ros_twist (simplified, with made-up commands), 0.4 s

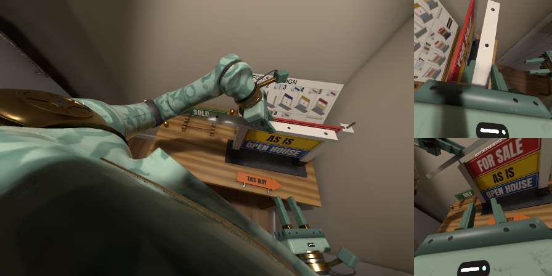R 292 -106 264, 74 65 -18, 61 -76 -23, 36. L 438 49 368, 31 -62 -72, -89 -45 0, 34. Base. Head 38 58. Camera 101 42 717, 42 33 -85, 62 -79 0

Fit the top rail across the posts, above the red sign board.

right_twist: {linear: {x: 0.000, y: 0.000, z: 0.000}, angular: {x: 0.00, y: 0.00, z: 0.00}}
right_gripper: {position: 0.036}
left_twist: {linear: {x: 0.177, y: -0.114, z: 0.044}, angular: {x: 0.02, y: 0.00, z: -0.03}}
left_gripper: {position: 0.024}
cmd_vel: {linear: {x: 0.000, y: 0.000}, angular: {z: 0.000}}
head: {pan: 0.00, tilt: 0.00}
